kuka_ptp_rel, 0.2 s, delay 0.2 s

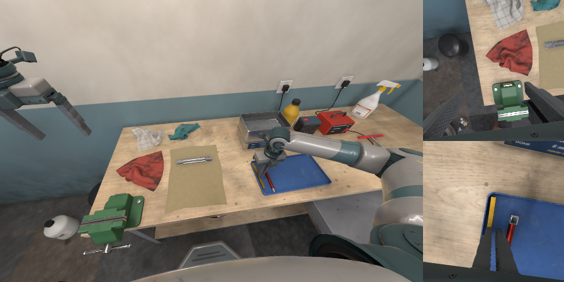R joints 50 60 -71 123 65 -87 58, 454 -313 932, 0 0 -100, 6 -100 0, 8. L joints 121 66 -106 111 -74 97 -137, 513 414 1260, 0 0 -100, 0 -100 0, 128. Torso joints 857. Base. Head -8 48. Camera 133 -11 1580, 66 -9 -75, -14 -99 0

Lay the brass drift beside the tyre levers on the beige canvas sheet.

R: PTP_REL {A1 -0.05, A2 -0.10, A3 0.00, A4 -0.17, A5 -0.03, A6 0.04, A7 -0.08}
R: GRIP(9.2)
L: PTP_REL {A1 -0.06, A2 -0.11, A3 -0.02, A4 -0.12, A5 0.00, A6 -0.03, A7 -0.03}
